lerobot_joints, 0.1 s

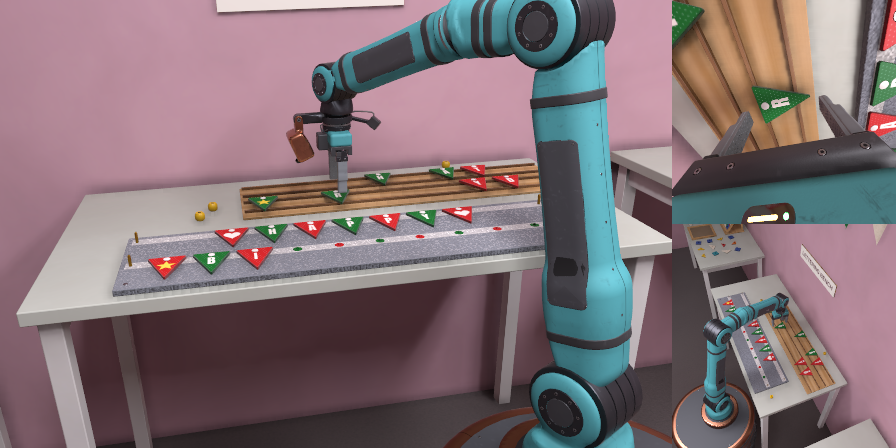R joints -15 7 103 0 70 -63, 688 169 58, 0 0 -100, -98 22 0, 93. Camera -554 694 499, 86 -36 -38, -39 -92 -3
{"j1.pos": -15.0, "j2.pos": 6.8, "j3.pos": 102.8, "j4.pos": 0.2, "j5.pos": 70.3, "j6.pos": -62.6, "grip.pos": 84}

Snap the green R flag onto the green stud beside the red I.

{"j1.pos": -15.0, "j2.pos": 7.0, "j3.pos": 103.1, "j4.pos": 0.2, "j5.pos": 69.9, "j6.pos": -62.7, "grip.pos": 84}
